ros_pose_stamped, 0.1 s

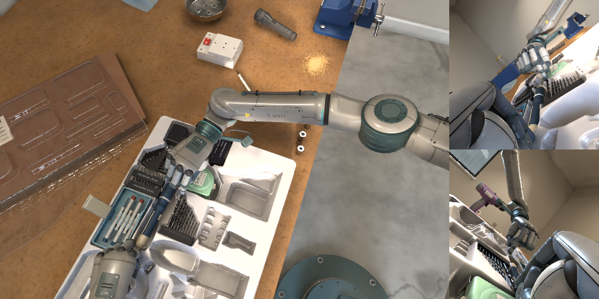R 650 38 82, 2 64 -77, 0 77 64, 0, tips 21 45 80, 18 50 119, 6 37 88, -8 32 78, -20 32 71. L 646 203 79, 21 -40 -89, -39 80 -45, 0, tips 22 -45 80, 19 -42 116, 6 -36 86, -9 -32 78, -20 -32 71. Camera 440 162 738, 25 -36 -90, -84 -54 -2
right_pose: {position: {x: 0.6499, y: 0.0384, z: 0.0819}, orientation: {x: 0.002, y: 0.940, z: 0.341, w: 0.011}}
right_gripper: {position: 0.0000}
right_thumb: {thumb_x: 0.0213, thumb_y: 0.0449, thumb_z: 0.0798}
right_index: {index_x: 0.0178, index_y: 0.0495, index_z: 0.1186}
right_middle: {middle_x: 0.0060, middle_y: 0.0370, middle_z: 0.0876}
right_ring: {ring_x: -0.0084, ring_y: 0.0316, ring_z: 0.0781}
right_little: {little_x: -0.0197, little_y: 0.0320, little_z: 0.0708}
left_pose: {position: {x: 0.6462, y: 0.2025, z: 0.0787}, orientation: {x: -0.218, y: 0.948, z: -0.225, w: 0.060}}
left_gripper: {position: 0.0000}
left_thumb: {thumb_x: 0.0216, thumb_y: -0.0448, thumb_z: 0.0799}
left_index: {index_x: 0.0192, index_y: -0.0417, index_z: 0.1159}
left_middle: {middle_x: 0.0062, middle_y: -0.0364, middle_z: 0.0863}
left_ring: {ring_x: -0.0091, ring_y: -0.0316, ring_z: 0.0781}
left_little: {little_x: -0.0197, little_y: -0.0318, little_z: 0.0712}

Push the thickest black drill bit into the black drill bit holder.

right_pose: {position: {x: 0.6558, y: 0.0302, z: 0.0799}, orientation: {x: 0.004, y: 0.940, z: 0.341, w: 0.009}}
right_thumb: {thumb_x: 0.0207, thumb_y: 0.0449, thumb_z: 0.0801}
right_index: {index_x: 0.0188, index_y: 0.0435, index_z: 0.1166}
right_middle: {middle_x: 0.0061, middle_y: 0.0367, middle_z: 0.0869}
right_ring: {ring_x: -0.0084, ring_y: 0.0316, ring_z: 0.0779}
right_little: {little_x: -0.0198, little_y: 0.0323, little_z: 0.0705}
left_pose: {position: {x: 0.6460, y: 0.2044, z: 0.0555}, orientation: {x: -0.218, y: 0.950, z: -0.217, w: 0.054}}
left_thumb: {thumb_x: 0.0211, thumb_y: -0.0452, thumb_z: 0.0795}
left_index: {index_x: 0.0208, index_y: -0.0372, index_z: 0.1132}
left_middle: {middle_x: 0.0061, middle_y: -0.0364, middle_z: 0.0873}
left_ring: {ring_x: -0.0091, ring_y: -0.0316, ring_z: 0.0779}
left_little: {little_x: -0.0196, little_y: -0.0318, little_z: 0.0715}
